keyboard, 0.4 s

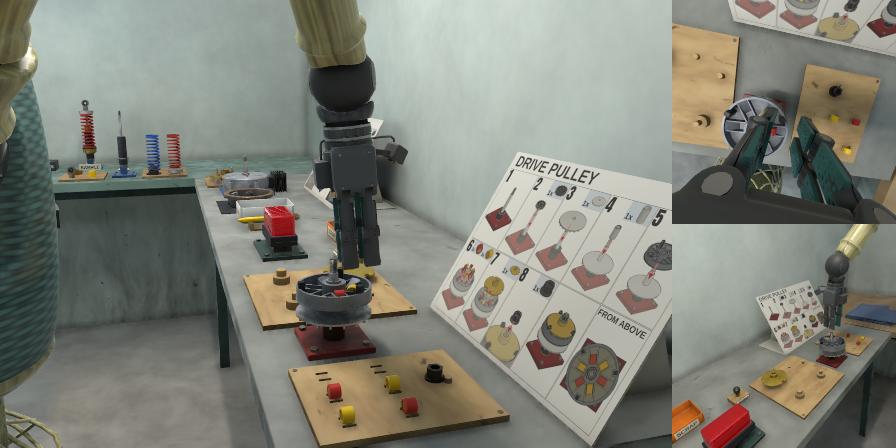R 30 231 803, 9 100 1, 15 -1 -99, 29. Camera 1186, 0 23 97, 100 0 0

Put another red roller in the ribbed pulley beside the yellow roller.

> a13 f22 s46 q35
